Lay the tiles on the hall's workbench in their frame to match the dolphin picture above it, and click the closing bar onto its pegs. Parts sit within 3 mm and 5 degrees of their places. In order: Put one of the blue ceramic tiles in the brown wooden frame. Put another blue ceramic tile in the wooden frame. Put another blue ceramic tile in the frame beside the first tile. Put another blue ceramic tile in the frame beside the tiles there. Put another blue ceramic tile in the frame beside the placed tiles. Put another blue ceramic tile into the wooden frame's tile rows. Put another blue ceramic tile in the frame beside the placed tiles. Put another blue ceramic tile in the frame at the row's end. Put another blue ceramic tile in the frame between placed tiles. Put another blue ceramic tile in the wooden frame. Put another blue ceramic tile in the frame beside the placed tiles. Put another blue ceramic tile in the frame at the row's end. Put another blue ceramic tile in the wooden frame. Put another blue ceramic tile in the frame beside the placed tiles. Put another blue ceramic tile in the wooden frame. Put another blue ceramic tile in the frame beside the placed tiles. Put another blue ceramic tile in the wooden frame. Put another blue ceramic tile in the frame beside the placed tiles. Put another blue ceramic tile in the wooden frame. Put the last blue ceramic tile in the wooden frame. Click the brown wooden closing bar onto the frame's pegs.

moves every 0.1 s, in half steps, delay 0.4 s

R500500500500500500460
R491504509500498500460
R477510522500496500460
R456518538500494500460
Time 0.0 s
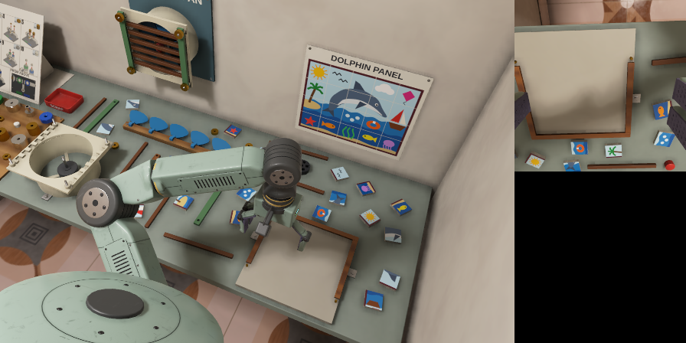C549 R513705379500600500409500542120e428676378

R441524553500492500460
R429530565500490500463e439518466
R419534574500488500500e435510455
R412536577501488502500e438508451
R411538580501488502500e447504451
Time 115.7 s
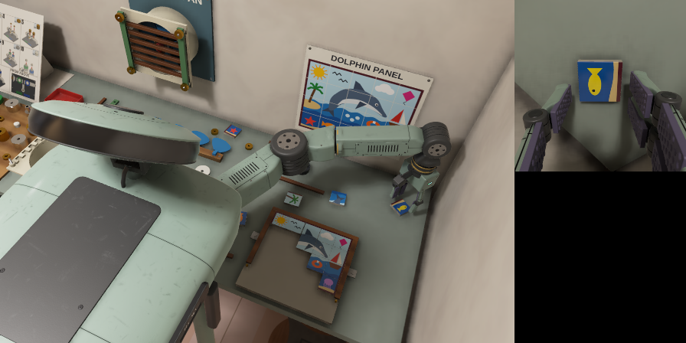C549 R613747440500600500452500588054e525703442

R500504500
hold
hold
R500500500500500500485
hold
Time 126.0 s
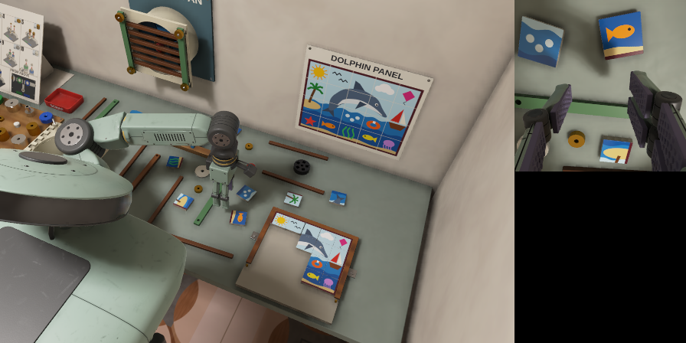C549 R483740435500600500469500405054e394695438

R398500590501496502500e454490457
R398498586e463502466
R395500583501496502500
R392500582501496502500
R392500577503496501500
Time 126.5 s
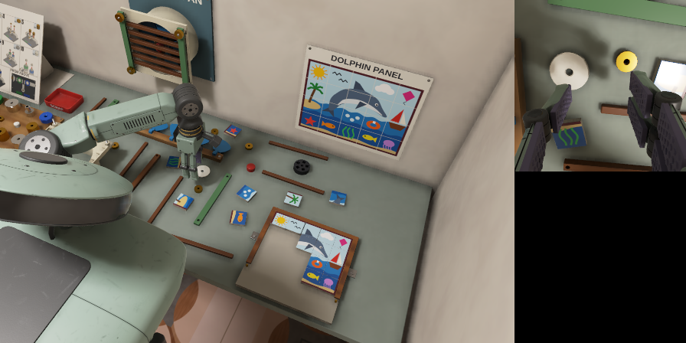C549 R456740463501600499472500404054e376694426

R393502573503496501500
R388502573501496502500e490482483
R388500573501496502500e498478490
R385498572e501490497
R388500568502496499500
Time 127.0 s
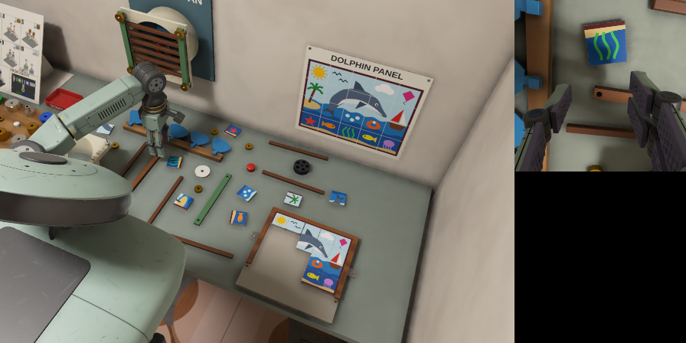C549 R428740483500600500476500403054e368697419

R384500568
R388502564501496502500
R402512555
R427524542
R459534525
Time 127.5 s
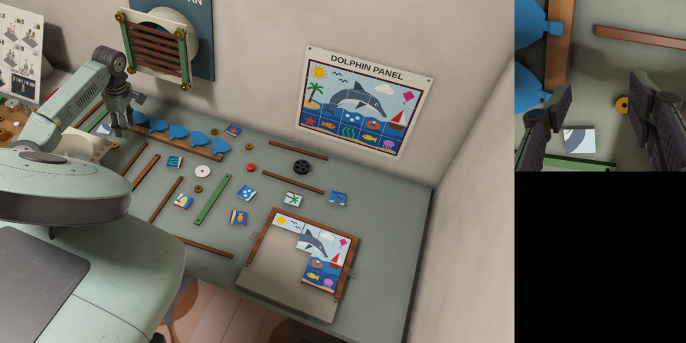C549 R398740501501600499479500402054e367695418

R487536510503498501500
R504526505
hold
hold
hold
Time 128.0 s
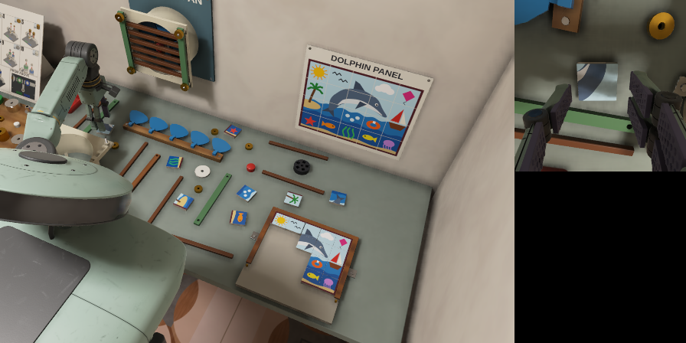C549 R378745512501600499481499402054e371698423

hold
hold
hold
R503500501
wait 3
R500514500
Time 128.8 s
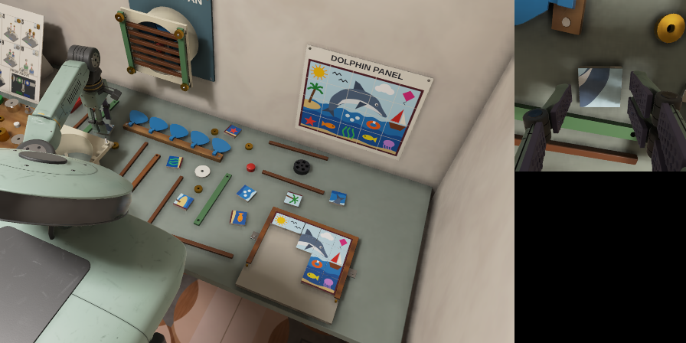C549 R379747512500600500481500402054e371700423

R500528500
R500532500
R499520498
R499508498
hold
hold
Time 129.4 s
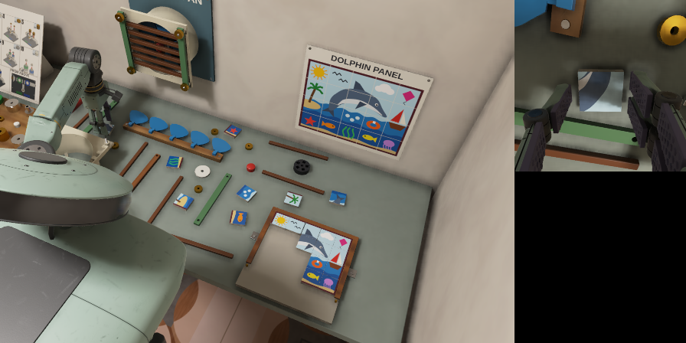C549 R379750512500600500481500402054e370701423

hold
R500500500500500500485
hold
hold
hold
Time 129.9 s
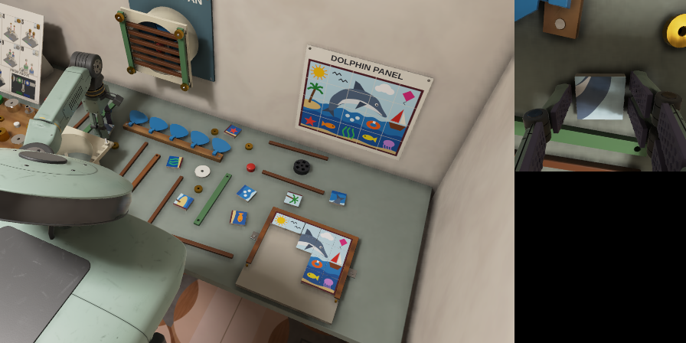C549 R379753512500600500481500402054e370703423

hold
hold
R500488500500500500493
R500466500500500500504
R513446494500504500500
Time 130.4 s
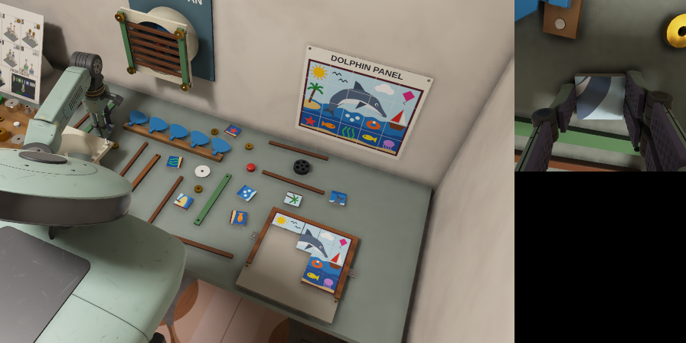C549 R379753512500600500481500402044e370703423

R536436483500512500500
R569448469500522500500
R596472454498530501500
R614492446498536501500
R619500442499538498500
R617500438499538498500
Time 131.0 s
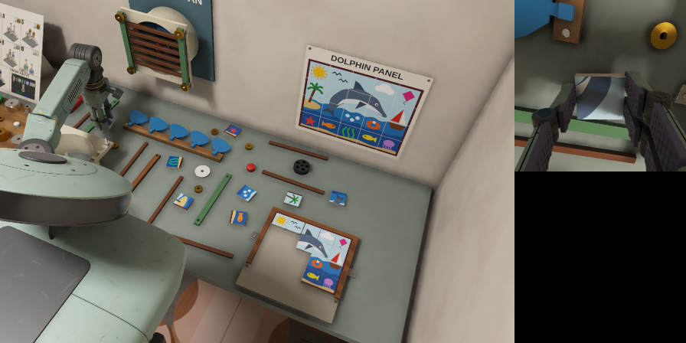C549 R382743511500600500478501402044e370698422

R616500436499538498500
R616500436497536499500
R617500434497538499500
R613500434497538499500
R612500432499538498500
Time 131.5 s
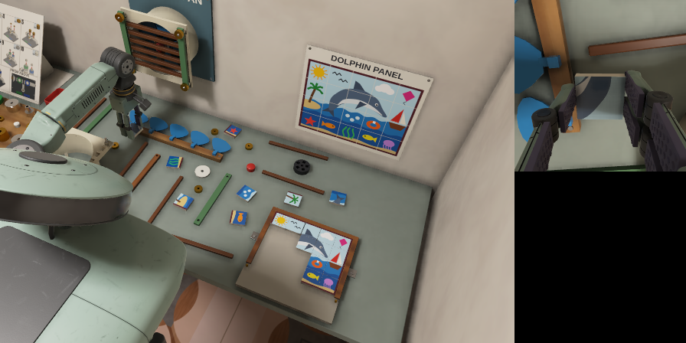C549 R410740497500600501450500414044e368695418

R614500426499538498500
R609502426499538498500
R607500427499538498500
R610500424499538498500
R605500422497536499500
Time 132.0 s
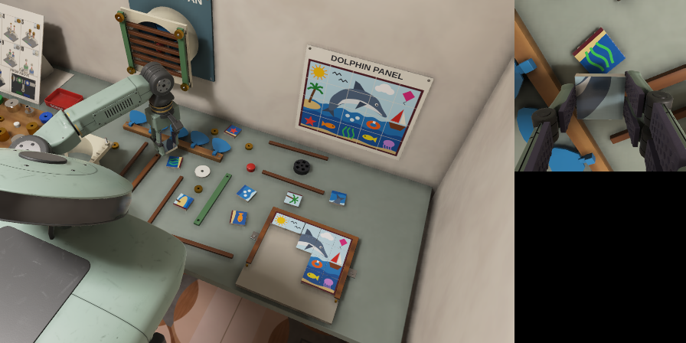C549 R439740480500600500424500435044e372694422

R602500421497536499500
R603500418499538498500
R602500419500538500500
R600500415500538500500
R597500414499538498500
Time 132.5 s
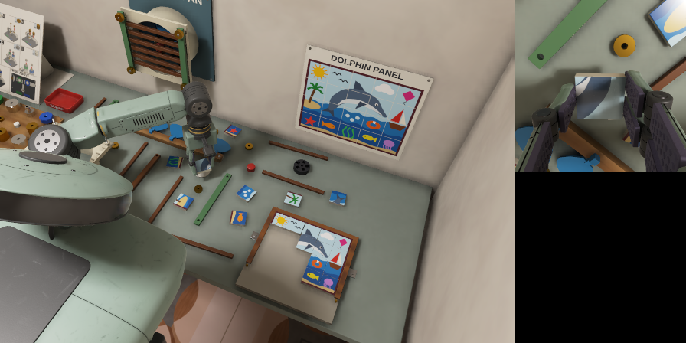C549 R467740461500600500407500464044e383693431

R596500412499538498500
R596500412499536498500
R597500410500536500500
R593500410499536498500
R584502414499534498500
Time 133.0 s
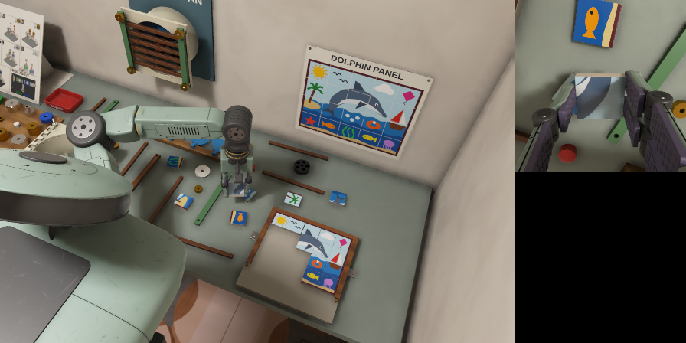C549 R493740439500600500400500497044e403690441

R573506423499530498500
R552516446499522498500
R527528472497512499500
R507526492
R500514500500500500500
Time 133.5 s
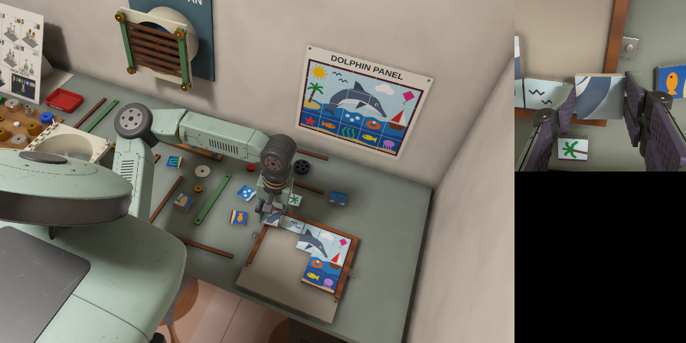C549 R517740416500600500404500529044e432688445

hold
hold
hold
R498512501
R498522501
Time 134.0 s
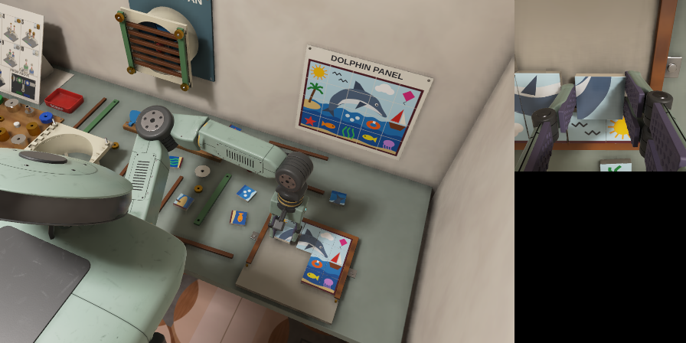C549 R524745408500600500408500539044e441690446

R499524503
R502514504
R502508504
R502504504
R502502504
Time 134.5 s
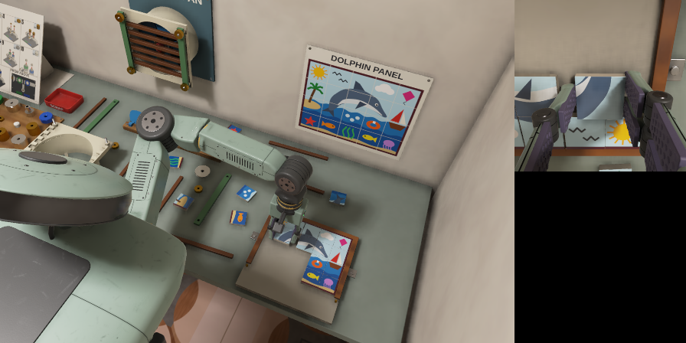C549 R523748408500600500408500539044e441691446

hold
hold
R501500502500500500510
hold
hold
hold
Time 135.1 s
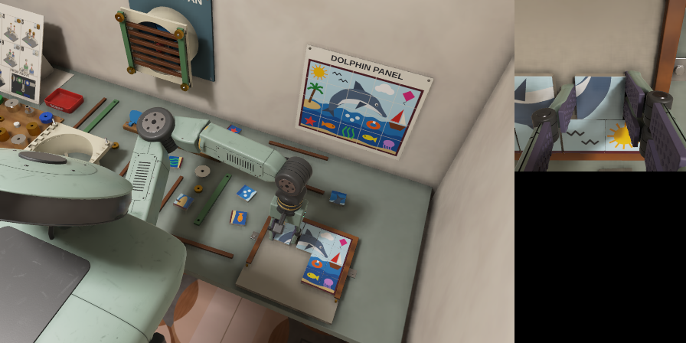C549 R524749409500600500408500539044e441692446

R500496500498500490500
R498490501492500477500
R500488500488500475500
R509492496492500482500
R520498491496502491500
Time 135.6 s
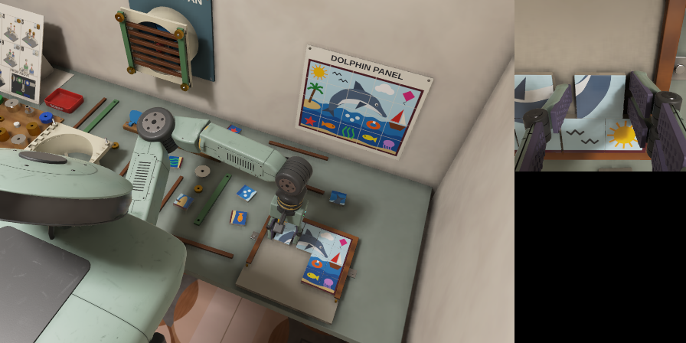C549 R524750409500600500408500539054e441692446

R526500490
R523500492499500498500
R515500493
R507500497
hold
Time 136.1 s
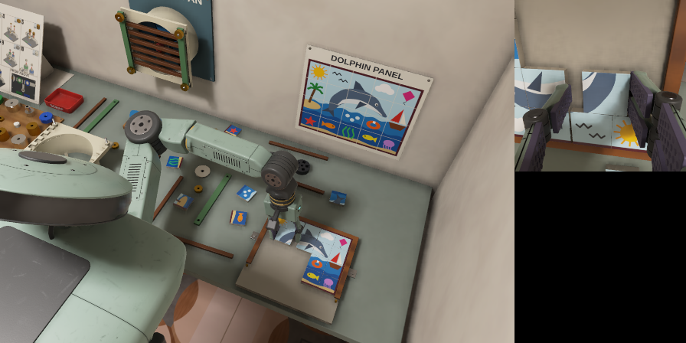C549 R525748409515599494409516538054e434697448

hold
R496484502
R493466508500500500500
R495460533502498504500
R503468560501498506500
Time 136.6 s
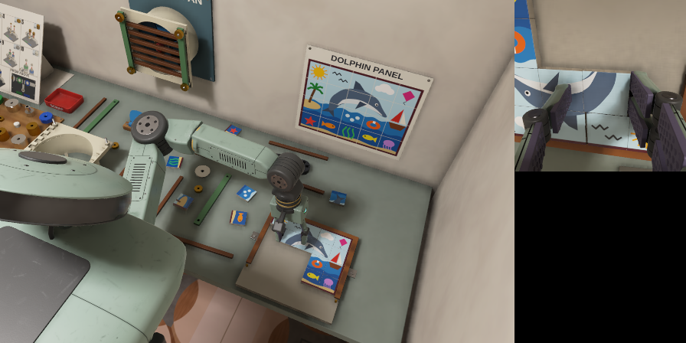C549 R529748407516599493409517538055e437697448

R511480587503496512500
R512492600507496515500
R513500606507494516500
R513506602507494515500
R510518585505496511500
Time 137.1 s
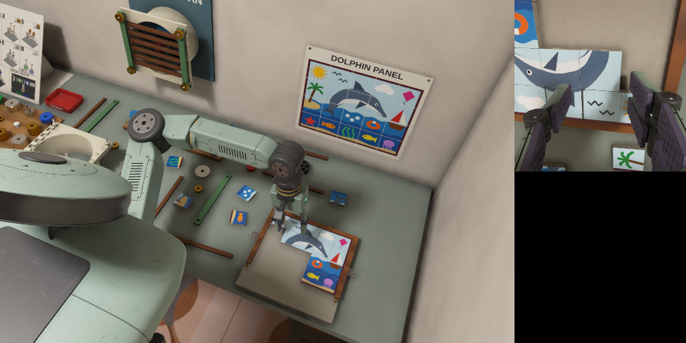C549 R528741414514599494409515538054e436694447

R507528565505498506500
R504534538
R504532514
R502520499
hold
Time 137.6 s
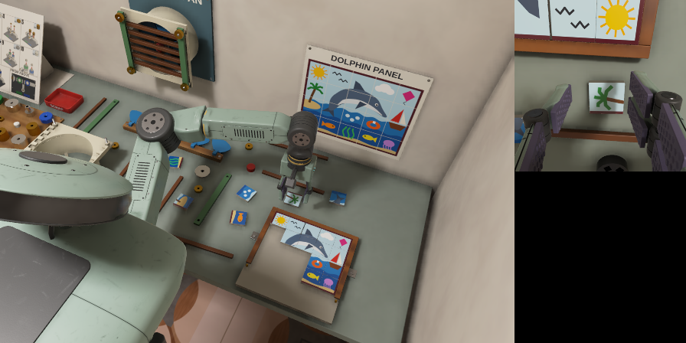C549 R532741439502600498406502534054e441693447

hold
hold
R500516500
R498530501
R498530501
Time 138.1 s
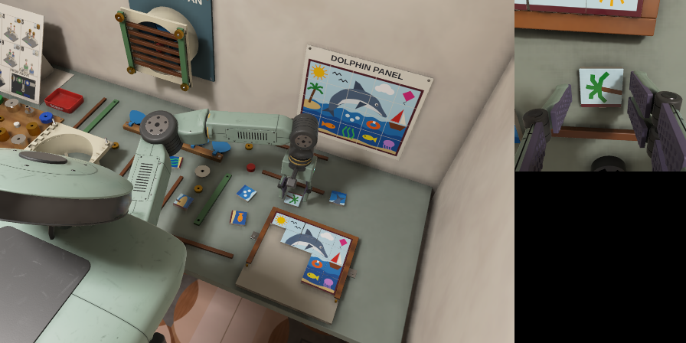C549 R532747443500600500406501534054e442696447

R500518500
R499508498
hold
R500500500
hold
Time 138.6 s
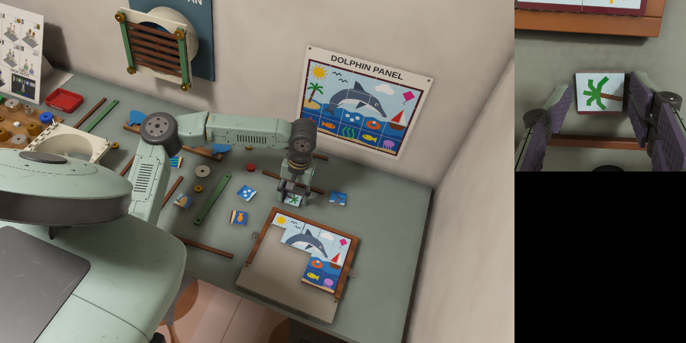C549 R532751443500600500406501534054e442698448

R500500500501500502485
hold
hold
hold
hold
hold
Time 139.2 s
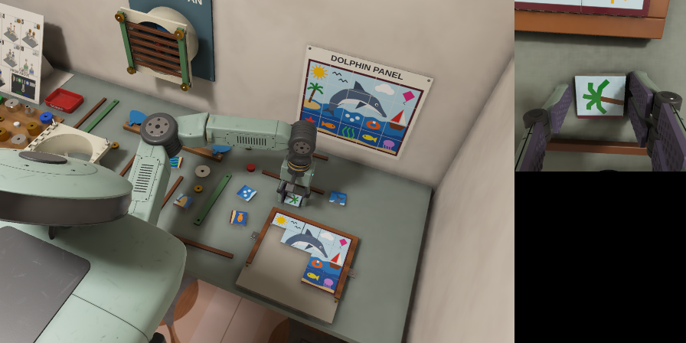C549 R532752443500600500406500534053e442698448

R500496500500500500493
R500480500500500500504
R499458498500496500500
R494442483500478500500
R488438464501456502500e493448485
R477456440504430505500
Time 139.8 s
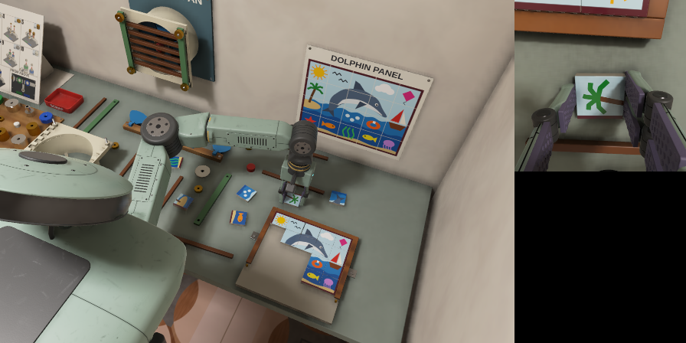C549 R532752443500600500406500534044e442698448

R471480426505412506500
R467498418506402508500e500476491
R470502419508402507500e507482492
R469502417510402507500e514494496
R468500420511402506500e515488493
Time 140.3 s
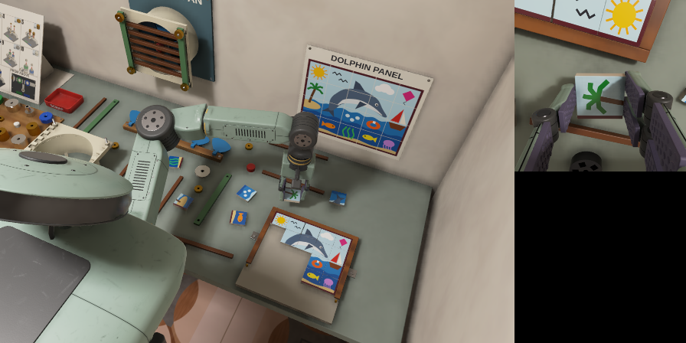C549 R530740437499600501400498506044e441688445

R472504429511412504500e517502499
R478510442510428502500e514498498
R483522464505454502500
R490528487
R496520500500496500500
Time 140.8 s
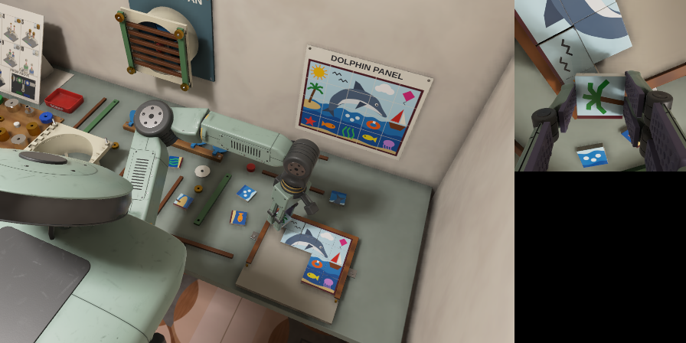C549 R521740415490599505432497427044e442682443

R500508500499498498500
R500500500
hold
R500502500
R500512500
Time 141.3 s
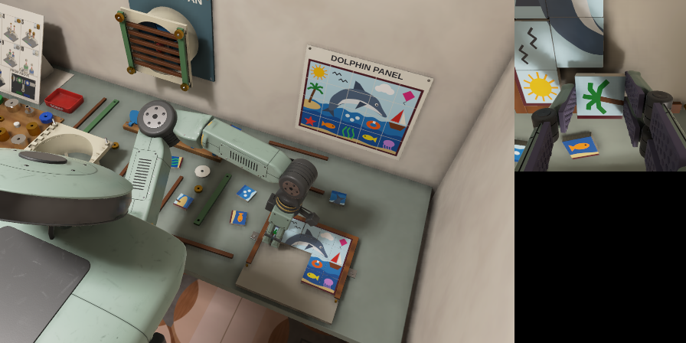C549 R517745407487599506461500408044e444683443

R498522501
R500520500499500498500
R502512499497500493500
R500506500493500485500
R498506501492500482500
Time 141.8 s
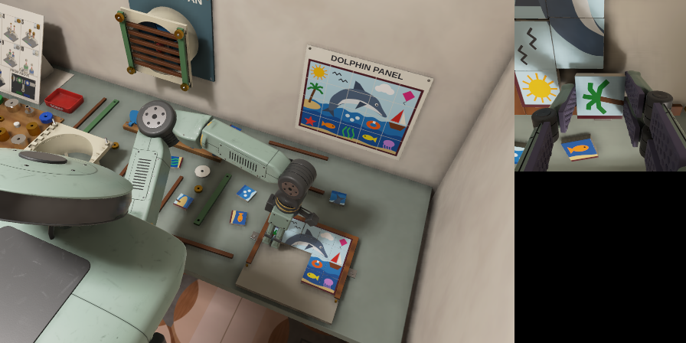C549 R517745407487599505461500408044e444683443

R496506502493500485500
R496504502496500491500
hold
hold
hold
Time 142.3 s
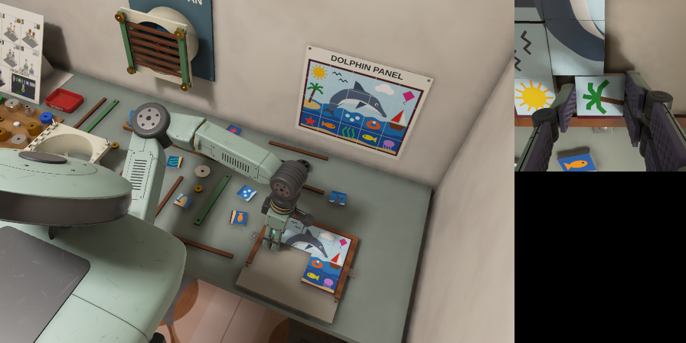C549 R517749407496600502461500408044e438687445

R500502500500500500510
hold
hold
hold
R500498500504500498500
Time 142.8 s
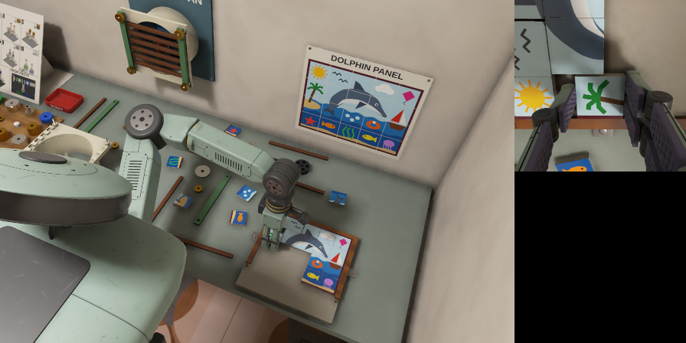C549 R517749408500600500461500408044e435689446

R500492500515500493500
R500488500525500488500e501482493
R501490506525500491500e504500500
R507496515513500494500e504514505
R510500522505500498500e502516505
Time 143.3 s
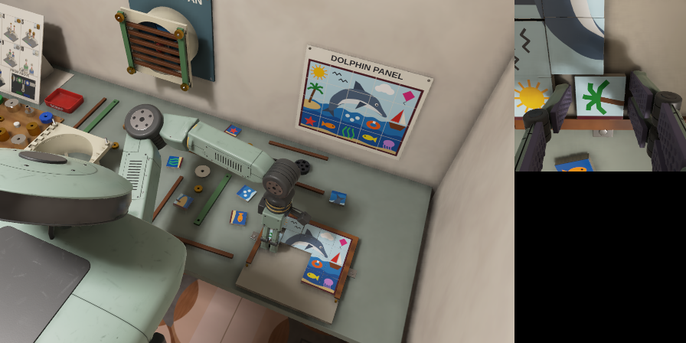C549 R517750408500600500461501408054e435689446

R509500525e499508503
R506500519
R505500511
hold
R501500502
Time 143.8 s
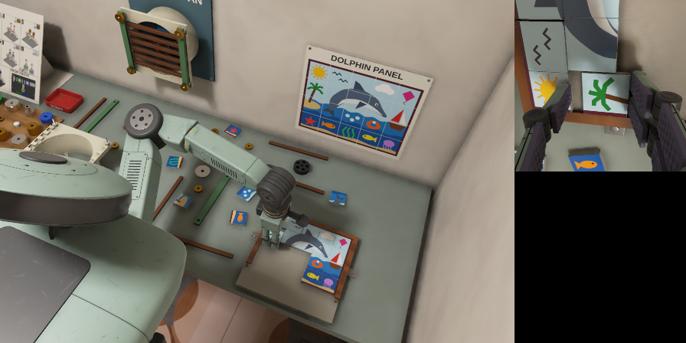C549 R518748410507599515462517409054e435689446

R501500502
hold
R500496500
R498480496
R489462496500494500500
R459458507497476497500
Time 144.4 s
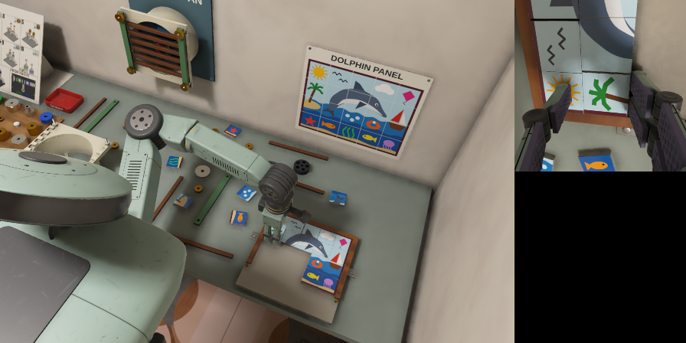C549 R519748413507599515462517409055e435689446

R426470527493454494500
R399484544489436494500
R388496549485426496500
R382500549484422499500
R378502551485420500500e366520456
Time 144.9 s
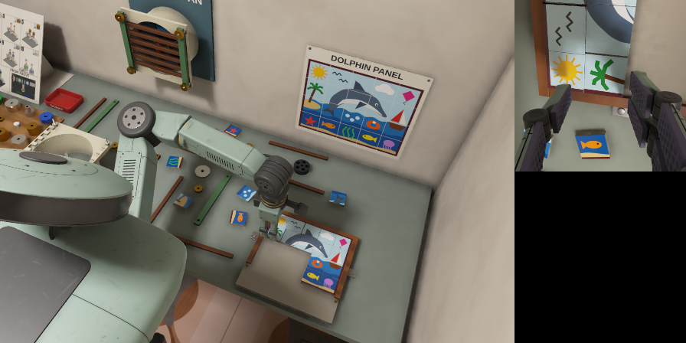C549 R513741414506599515473516405054e431686445

R382500549486424502500
R383500551486422504500
R379500553491420504500
R384502550496424502500
R399514544499434503500
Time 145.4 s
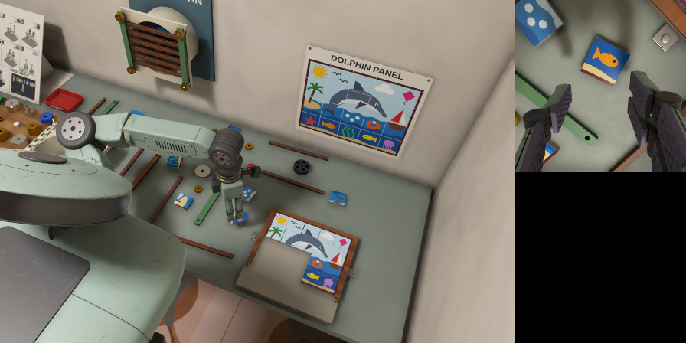C549 R484740426503600505538504407054e397689438

R421526534499448503500
R458534519501472502500
R485534507
R500522500
hold
